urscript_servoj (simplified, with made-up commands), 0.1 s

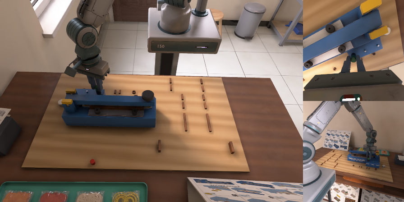R joints 27 38 -15 103 14 41 -29, 465 -318 97, 0 0 -100, -35 -94 0, 17. Torso joints 530. Base. Camera 978 -125 646, -63 2 -77, 0 100 3
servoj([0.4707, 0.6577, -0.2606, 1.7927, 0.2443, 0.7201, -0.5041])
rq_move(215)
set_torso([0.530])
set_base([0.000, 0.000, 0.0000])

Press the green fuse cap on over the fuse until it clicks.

servoj([0.4738, 0.6702, -0.2567, 1.7916, 0.2477, 0.7097, -0.5064])
rq_move(236)
